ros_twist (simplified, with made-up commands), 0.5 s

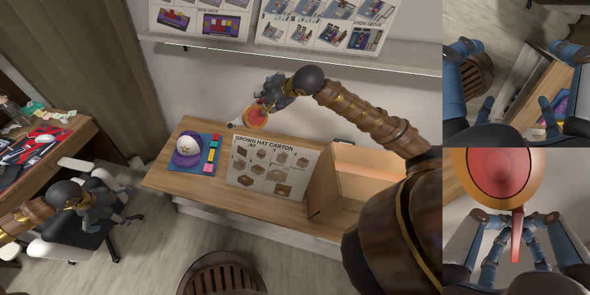R 709 -327 456, 73 2 -68, 68 -3 73, 22, tips 0 -21 175, 21 6 176, 5 20 176, -18 -5 175. L 445 401 149, 17 0 -98, 69 71 12, 156, tips 0 88 179, 88 0 179, 1 -88 178, -88 0 179. Base. Camera 110 -13 907, 61 -11 -78, -18 -98 0

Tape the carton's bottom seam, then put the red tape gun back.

right_twist: {linear: {x: -0.080, y: -0.147, z: -0.085}, angular: {x: 0.43, y: 0.17, z: -1.10}}
right_gripper: {position: 0.007}
right_thumb: {thumb_x: 0.000, thumb_y: 0.000, thumb_z: 0.000}
right_index: {index_x: 0.000, index_y: 0.000, index_z: -0.002}
right_middle: {middle_x: 0.000, middle_y: 0.000, middle_z: 0.000}
right_ring: {ring_x: 0.000, ring_y: 0.000, ring_z: 0.000}
left_twist: {linear: {x: 0.000, y: 0.000, z: 0.000}, angular: {x: 0.00, y: 0.00, z: 0.00}}
left_gripper: {position: 0.156}
left_thumb: {thumb_x: 0.000, thumb_y: 0.000, thumb_z: 0.000}
left_index: {index_x: 0.000, index_y: 0.000, index_z: 0.000}
left_middle: {middle_x: 0.000, middle_y: 0.000, middle_z: 0.000}
left_ring: {ring_x: 0.000, ring_y: 0.000, ring_z: 0.000}
cmd_vel: {linear: {x: 0.000, y: 0.000}, angular: {z: 0.000}}
